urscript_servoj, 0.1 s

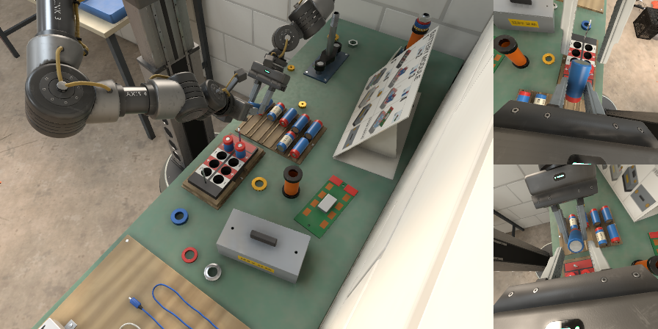R joints 69 38 -108 113 -28 -1 51, 378 -67 1007, -12 70 -71, 99 17 0, 46. L joints 54 29 -102 112 -21 -27 59, 370 -20 967, 11 -70 -70, -99 -16 0, 31. Torso joints 944. Base. Camera 894 -529 1708, -43 38 -82, 70 71 -4
servoj([1.1987, 0.6705, -1.8937, 1.9643, -0.4814, -0.0215, 0.8937]) # right
rq_move(149) # right
servoj([0.9453, 0.4978, -1.7781, 1.9463, -0.3610, -0.4626, 1.0313]) # left
rq_move(184) # left
set_torso([0.944])
set_base([0.000, 0.000, 0.0000])

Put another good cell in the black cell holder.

servoj([1.1544, 0.6153, -1.8930, 1.9203, -0.4622, -0.0528, 0.8810]) # right
servoj([0.9452, 0.4983, -1.7780, 1.9475, -0.3604, -0.4628, 1.0309]) # left
rq_move(253) # left
set_base([0.000, 0.000, -0.0005])
